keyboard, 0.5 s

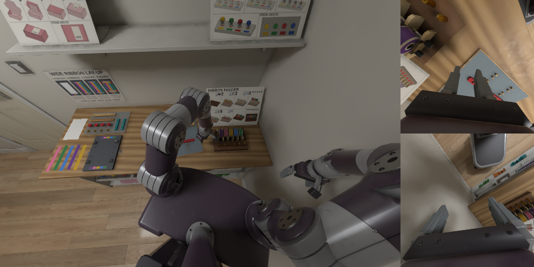R 417 606 130, 0 100 0, -93 0 36, 94. L 19 813 437, -4 99 10, -73 4 -68, 34. Base. Head 21 59. Camera 913, 0 86 51, 100 0 0

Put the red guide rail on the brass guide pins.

L> a95 f6 w12 k2 q32 l3
